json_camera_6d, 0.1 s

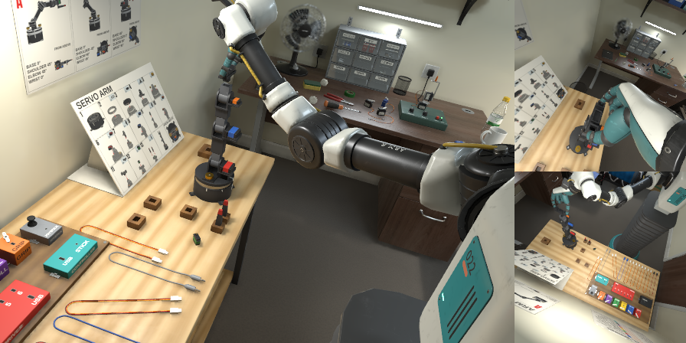R -74 -274 1014, -48 66 58, 30 -49 81, 43, tips 15 7 124, 15 86 125, 6 45 63, -10 43 56, -22 41 51. Base. Camera 758, 17 -82 -55
{"arm": {"position": [-0.074, -0.274, 1.014], "rotation": [-0.825, -0.564, -0.034, 0.305, -0.494, 0.814], "gripper": 0.043, "thumb": [0.015, 0.007, 0.124], "index": [0.015, 0.086, 0.125], "middle": [0.006, 0.045, 0.063], "ring": [-0.010, 0.043, 0.056], "little": [-0.022, 0.041, 0.051]}, "base": [0.000, 0.000, 0.000]}

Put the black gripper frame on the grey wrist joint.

{"arm": {"position": [-0.073, -0.274, 1.016], "rotation": [-0.825, -0.564, -0.034, 0.305, -0.494, 0.814], "gripper": 0.028, "thumb": [0.017, 0.043, 0.118], "index": [0.018, 0.051, 0.119], "middle": [0.006, 0.045, 0.063], "ring": [-0.010, 0.043, 0.056], "little": [-0.021, 0.041, 0.052]}, "base": [0.000, 0.000, 0.000]}
